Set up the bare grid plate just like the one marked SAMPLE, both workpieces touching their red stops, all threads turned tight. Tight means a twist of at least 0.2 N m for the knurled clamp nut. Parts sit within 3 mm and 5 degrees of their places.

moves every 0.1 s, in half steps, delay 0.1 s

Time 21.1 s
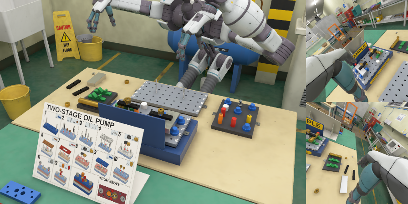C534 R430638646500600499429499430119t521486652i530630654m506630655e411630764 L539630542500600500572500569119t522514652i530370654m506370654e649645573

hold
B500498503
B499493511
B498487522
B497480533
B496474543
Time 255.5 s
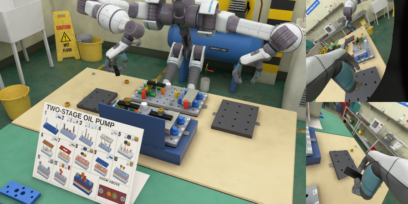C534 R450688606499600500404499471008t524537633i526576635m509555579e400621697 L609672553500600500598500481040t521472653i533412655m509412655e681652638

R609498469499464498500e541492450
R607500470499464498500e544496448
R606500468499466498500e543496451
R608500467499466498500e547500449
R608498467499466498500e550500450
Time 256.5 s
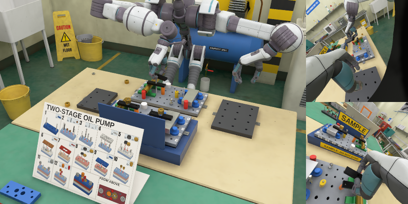C534 R504688589499600500436499423008t524537633i526576635m509555579e426619669 L609672553500600500598500481040t521472653i533412655m509412655e681651638

R605500469499476498500e564506457
R597502470499478498500e562504462
R581512475499484498500e556514465
R563520479499488498500e543514473
R538532487498492496500
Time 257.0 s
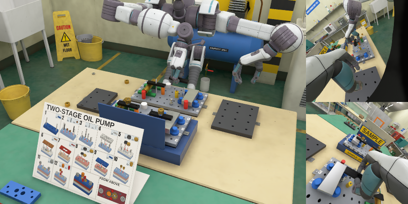C534 R533689580499600500456499410008t524537633i526576635m509555579e444620658 L609672553500600500598500481040t521472653i533412655m509412655e681652638

R515536493
R501524497497498499500
hold
hold
hold
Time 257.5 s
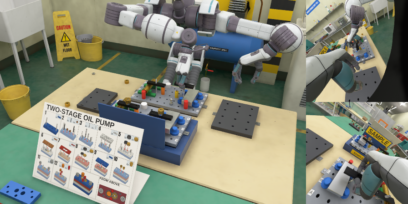C534 R538695578499600499460499408008t524537633i526576635m509555579e447624655 L609672553500600500598500481040t521472653i533412655m509412655e680651638

R500500500495504498500
R500502500492508497500
R501504502
R500506500498502501500
R500506500
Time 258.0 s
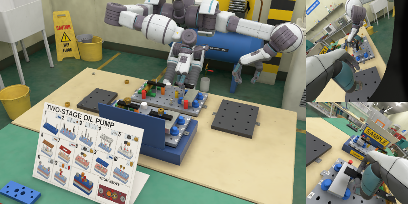C534 R538696578501600495457496410008t524537633i526576635m509555579e447625655 L609672553500600500598500481040t521472653i533412655m509412655e681651638

R500508500
R500510500
R500514500
R500518500e504502498
R501520502
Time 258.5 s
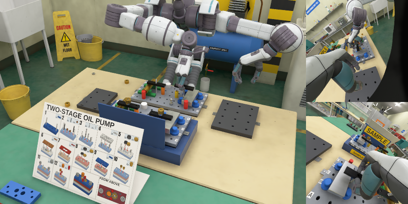C534 R538699578500600495456496410008t524537633i526576635m509555579e447626654 L609672553500600500598500481040t521472653i533412655m509412655e681651638

R499516503
R500512500t502510497i502489494
R498512501
R500510500
R500508500
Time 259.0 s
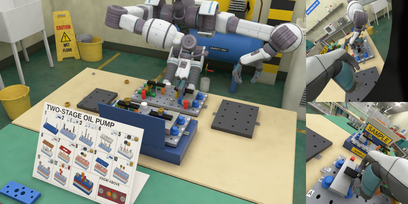C534 R538704578500600495456496410008t524537633i526576635m509555579e447628654 L609672553500600500598500481040t521472653i533412655m509412655e680652637

R500510500
R500510500
R500506500
R501502502
hold
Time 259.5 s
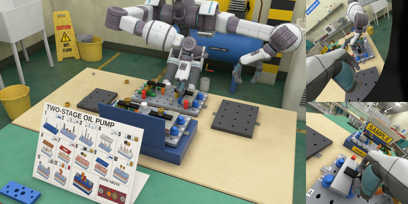C534 R538706578500600495456496410008t525537633i526576635m509555579e447630653 L609672553500600500598500481040t521472653i533412655m509412655e680652637

hold
hold
R500500500t500505498i501494497
Rt500500501i500499500
Rt500499500i500501500
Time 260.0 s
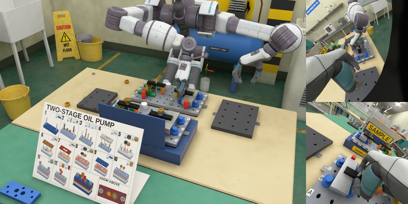C534 R538706578500600495456496410009t524537633i526576635m509555579e447630653 L609672553500600500598500481040t521472653i533412655m509412655e680652637

hold
Rt500499499i500501499
Rt500499500
Rt500494501i499505499m500500501
Rt500494500i499508500m500499507
Rt500497499m500500507
Rt500501499i500503500m500500507
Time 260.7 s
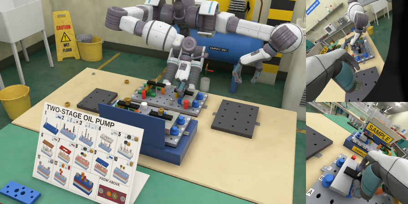C534 R538706578500600495456496410019t524530634i525584635m509555583e447630653 L609672553500600500598500481040t521472653i533412655m509412655e680652637

Rm500500507
Ri500499500m500499506
R500490500m500500504
R500474500m500500502
R497454499
